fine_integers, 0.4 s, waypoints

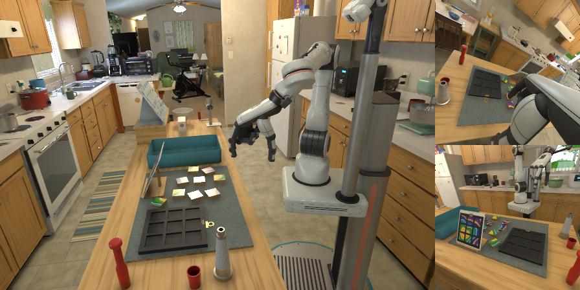R 315 329 310, -1 1 -100, 98 -20 -1, 74, tips 22 0 177, 22 130 178, 9 62 106, -14 57 94, -30 56 84. Base. Camera 264 1161 694, 18 -91 -38, -98 -18 -5
31494,32928,31027,-24237,-19851,34,7421,2172,36,17678,2192,12963,17822,862,6211,10563,-1371,5657,9431,-3034,5572,8443,0,0,0

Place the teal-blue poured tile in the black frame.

41822,28392,29616,-28014,-14440,-130,4934,2092,1811,17676,2111,11052,17821,853,6186,10635,-1373,5665,9408,-3008,5589,8452,-16,2,0
